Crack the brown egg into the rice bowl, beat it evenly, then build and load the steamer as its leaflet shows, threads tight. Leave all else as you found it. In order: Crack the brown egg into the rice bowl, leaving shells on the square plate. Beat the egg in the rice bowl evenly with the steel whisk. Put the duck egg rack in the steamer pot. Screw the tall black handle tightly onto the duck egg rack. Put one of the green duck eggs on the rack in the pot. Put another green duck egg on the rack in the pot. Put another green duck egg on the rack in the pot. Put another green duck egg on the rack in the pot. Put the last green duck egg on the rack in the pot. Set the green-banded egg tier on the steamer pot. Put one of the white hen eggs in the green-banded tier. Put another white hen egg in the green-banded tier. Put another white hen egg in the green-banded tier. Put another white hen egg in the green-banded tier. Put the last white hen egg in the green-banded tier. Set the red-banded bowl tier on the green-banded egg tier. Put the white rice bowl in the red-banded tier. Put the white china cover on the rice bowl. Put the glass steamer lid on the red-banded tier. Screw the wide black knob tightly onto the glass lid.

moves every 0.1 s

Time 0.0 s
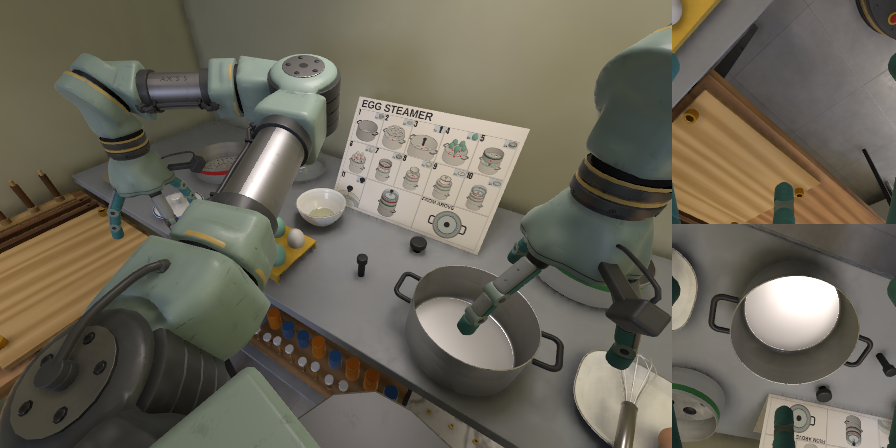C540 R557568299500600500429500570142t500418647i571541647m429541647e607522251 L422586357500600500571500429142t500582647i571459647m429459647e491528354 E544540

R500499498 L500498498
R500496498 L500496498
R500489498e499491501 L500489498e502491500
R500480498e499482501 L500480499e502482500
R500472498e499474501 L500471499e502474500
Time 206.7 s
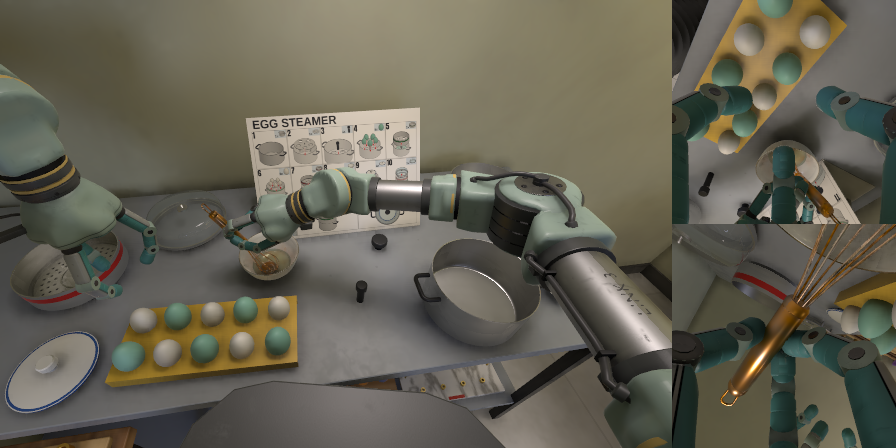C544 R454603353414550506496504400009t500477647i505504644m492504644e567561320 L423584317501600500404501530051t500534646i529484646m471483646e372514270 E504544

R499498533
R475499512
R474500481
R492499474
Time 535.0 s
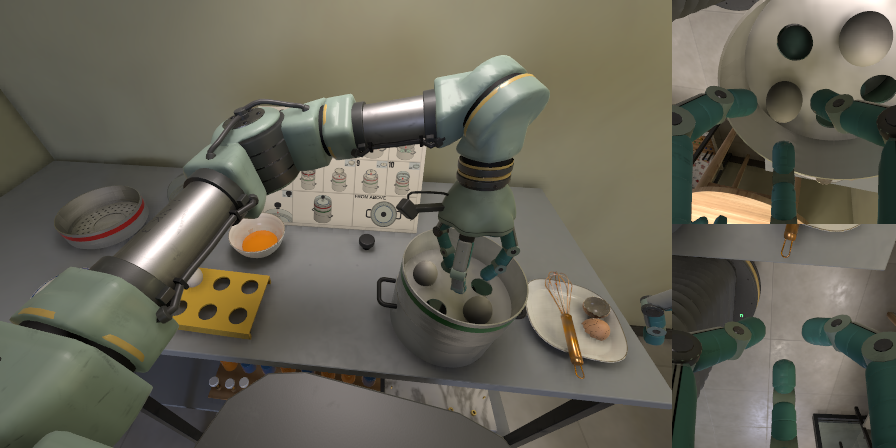C544 R604583287500600500585500447030t500477646i520512646m480512646e643529230 L548586318510598480458522588043t500529646i526485646m475485647e473545335 E514544

L434502512506510499500
L434505512506510499500e438505508
L435507512505511498500
L435509511504511498500
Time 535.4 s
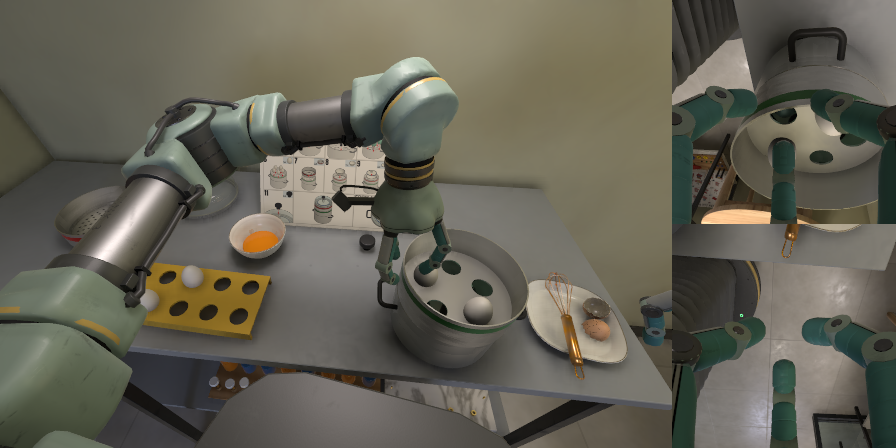C544 R604584287500600500585500447030t500477646i520512646m480512646e643530229 L526589322510599486470516594043t500530646i526485646m475485647e452547338 E514544

L434511511504511498500
L434512512505510498500
L435511512505510497500
L435511512505510497500
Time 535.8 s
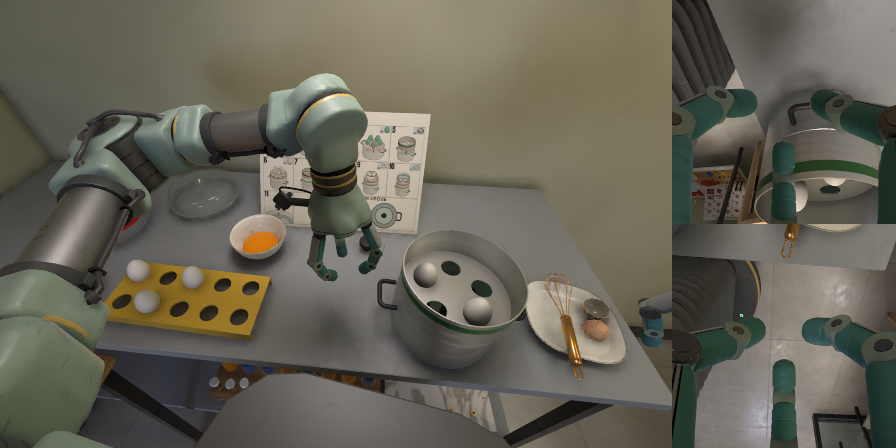C544 R605585287500600499585500447030t500477646i520512646m480512646e643530229 L503593327512599491482511598043t500530646i526485646m475485647e427549336 E514544

L435511511504511497500
L435511511504511498500
L435512511505510497500
L435511512505510497500
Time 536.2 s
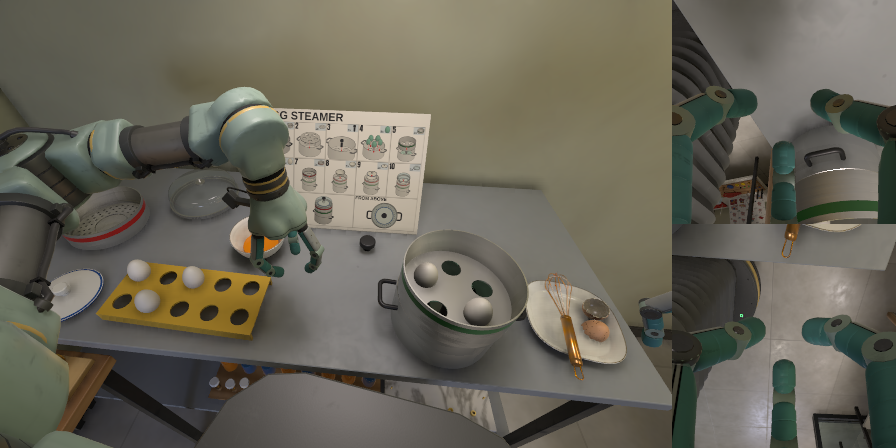C544 R605584287500600500585500447030t500477646i520512646m480512646e644530229 L481597332515599494496507600043t500530646i526485646m475485647e404551326 E514544

L435512512505510497500
L435511512505511498500
L436512512505510497500
L436511512505510497500
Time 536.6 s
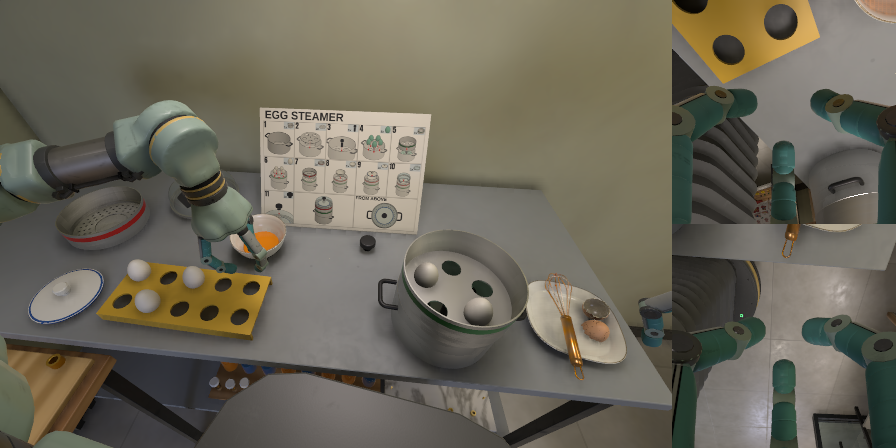C544 R605584287500600500585500447030t500477646i520512646m480512646e644530229 L462601336517598497507501600043t500530646i526485646m475485647e384552310 E514544

L436511512505510497500
L435511512505511497500
L435511512505511497500
L439511511505510498500
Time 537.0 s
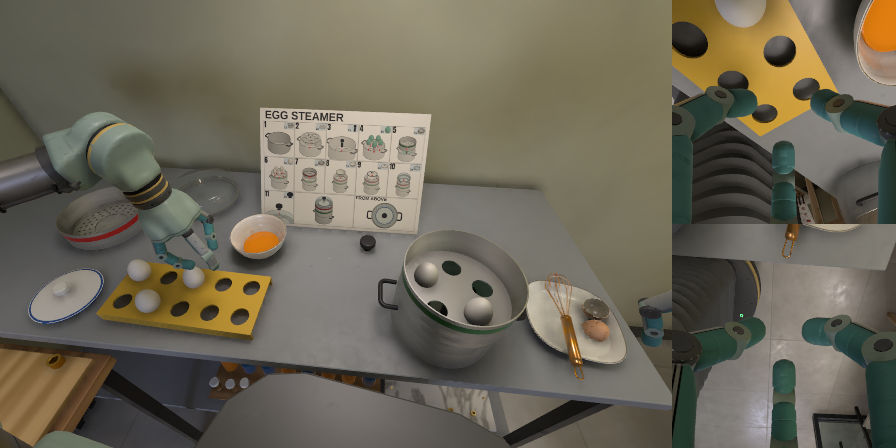C544 R605584287500600499585500447030t500477646i520512646m480512646e644530229 L439606341521598501519495598043t500530646i526485646m475485647e371552293 E514544

L446509510504508498500
L461506507503506499500
L478503503
hold
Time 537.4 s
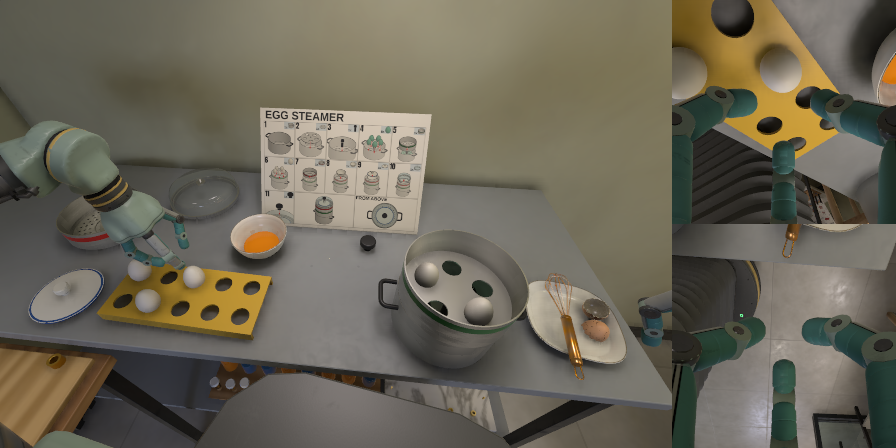C544 R605584288500600499585500447030t500477646i520512646m480512646e644530230 L421609345524597503528490595043t500530646i526485646m475485647e367551285 E514544

L500499499501500500500
hold
L501498499
hold
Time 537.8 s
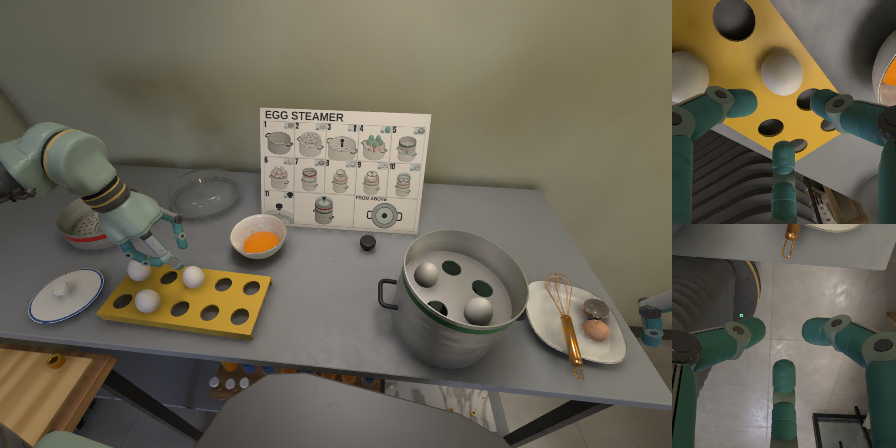C544 R605584288500600499585500447030t500477646i520512646m480512646e644530230 L421609345524597503529490595043t500530646i526485646m475485647e366551284 E514544

hold
hold
L501499499
L502498499
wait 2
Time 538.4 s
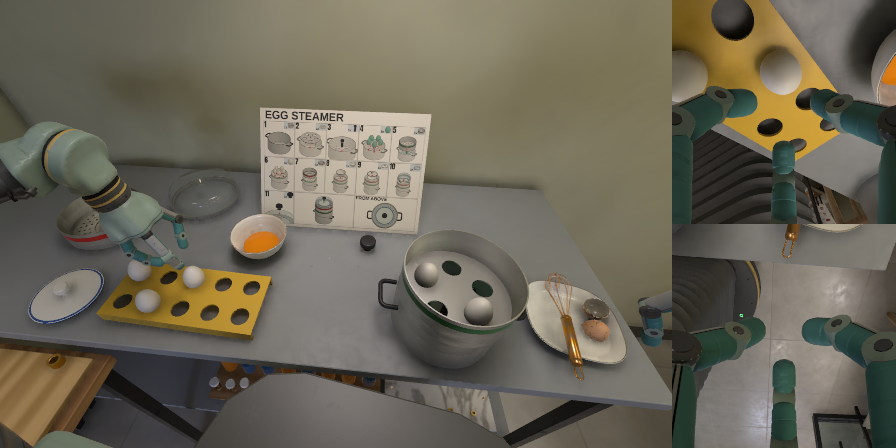C544 R605584288500600499585500447030t500477646i520512646m480512646e644530230 L421609345524597503528490595043t500530646i526485646m475485647e367551285 E514544

L500499499
hold
L500501499t500504501i503498501m496498500
L502511501
L505524502t500503500
L506533503
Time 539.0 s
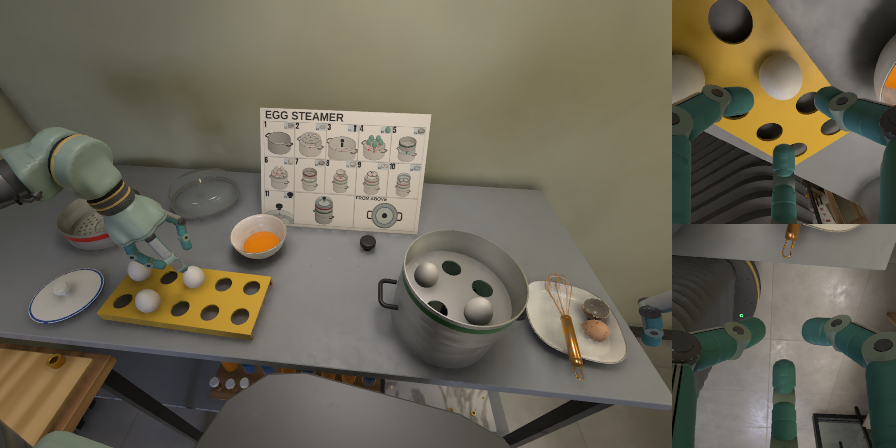C544 R605584288500600499585500447030t500477646i520512646m480512646e644530230 L422611345524597503528490595049t500533647i528484647m472484647e367552286 E514544

L505534502i501500500
L504529500
L503523499
L502514499
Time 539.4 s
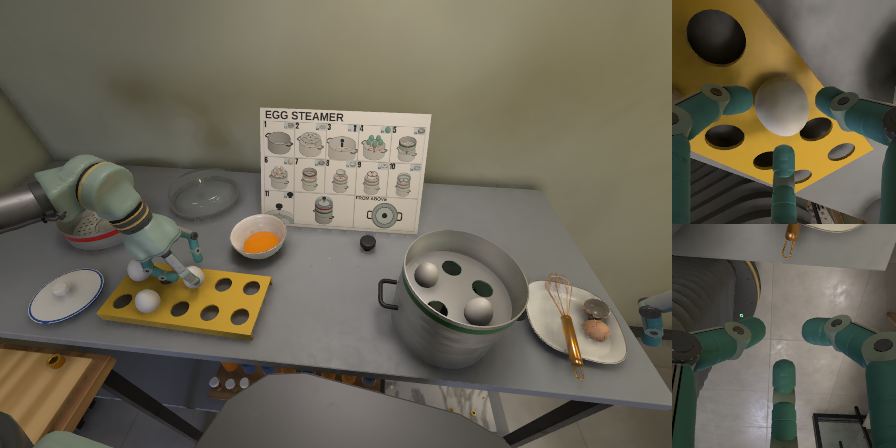C544 R605584287500600499585500447030t500477646i520512646m480512646e644530229 L424624346524597503529490595050t500533646i529483647m471483647e368555287 E514544

hold
hold
hold
Lt500496500i495502499m504503499
Li495503499m505503499
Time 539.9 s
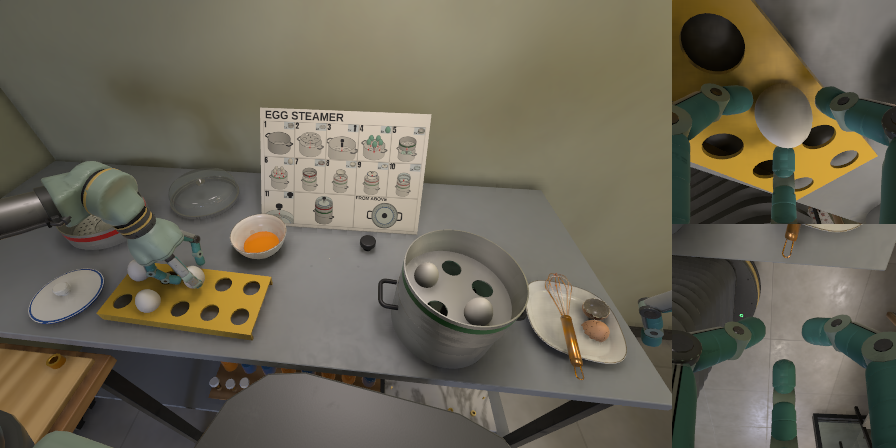C544 R605584288500600499585500447030t500477646i520512646m480512646e644530230 L424626346524597503529490595049t500532646i528484647m471483647e368556288 E514544

Lt500496500i495503500m505503500
Lt500496500i496502500m504502500
Lt500496500i496502500m504502500
Lt500496500i496502500m504502500
